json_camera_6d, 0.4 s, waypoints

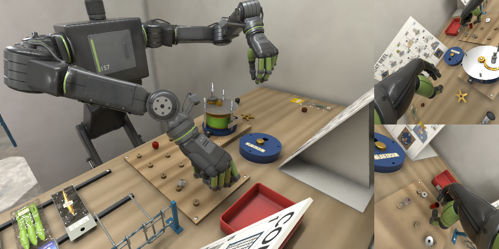R 64 141 512, 7 87 49, 87 18 -45, 15, tips 17 26 107, 17 68 108, 6 44 74, -10 40 66, -21 39 60. L 234 -157 725, 7 86 50, -29 -46 84, 20, tips 15 -29 124, 24 -64 125, 6 -64 125, -10 -40 66, -21 -39 60. Base. Camera 408, -7 -87 -49
{"right": {"position": [0.064, 0.141, 0.512], "rotation": [0.480, -0.462, 0.746, 0.875, 0.184, -0.448], "gripper": 0.015, "thumb": [0.017, 0.026, 0.107], "index": [0.017, 0.068, 0.108], "middle": [0.006, 0.044, 0.074], "ring": [-0.010, 0.040, 0.066], "little": [-0.021, 0.039, 0.060]}, "left": {"position": [0.234, -0.157, 0.725], "rotation": [-0.954, 0.205, -0.219, -0.291, -0.460, 0.839], "gripper": 0.020, "thumb": [0.015, -0.029, 0.124], "index": [0.024, -0.064, 0.125], "middle": [0.006, -0.064, 0.125], "ring": [-0.010, -0.040, 0.066], "little": [-0.021, -0.039, 0.060]}, "base": [0.000, 0.000, 0.000]}

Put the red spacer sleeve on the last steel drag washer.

{"right": {"position": [0.065, 0.143, 0.514], "rotation": [0.480, -0.462, 0.746, 0.874, 0.184, -0.449], "gripper": 0.014, "thumb": [0.017, 0.028, 0.107], "index": [0.017, 0.065, 0.108], "middle": [0.006, 0.044, 0.074], "ring": [-0.010, 0.040, 0.066], "little": [-0.021, 0.039, 0.060]}, "left": {"position": [0.234, -0.157, 0.725], "rotation": [-0.955, 0.197, -0.224, -0.291, -0.461, 0.838], "gripper": 0.020, "thumb": [0.014, -0.029, 0.124], "index": [0.024, -0.064, 0.125], "middle": [0.006, -0.065, 0.126], "ring": [-0.010, -0.040, 0.065], "little": [-0.021, -0.039, 0.060]}, "base": [0.000, 0.000, 0.000]}
